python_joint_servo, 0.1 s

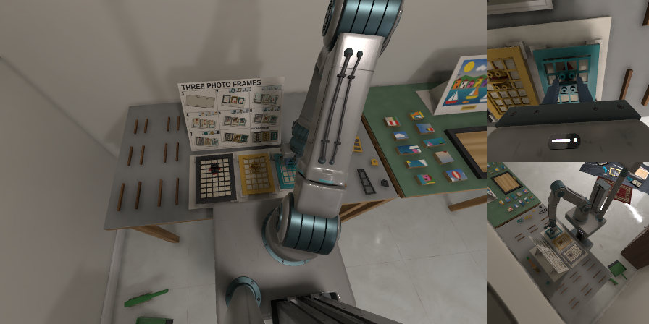R joints 17 41 -1 139 28 1 -46, 362 -101 45, 0 -1 -100, 0 -100 1, 33. Torso joints 615. Base. Head -6 62. Camera -13 143 797, 47 -5 -88, -10 -99 0
arm.servo_j([0.295, 0.713, -0.022, 2.418, 0.481, 0.011, -0.795])
arm.gripper.move(0.033)
torso.move(0.615)
base.move(0.000, 0.000, 0.000)
head.move(-0.103, 1.083)

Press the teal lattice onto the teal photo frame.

arm.servo_j([0.349, 0.713, 0.019, 2.423, 0.474, -0.004, -0.803])
arm.gripper.move(0.023)
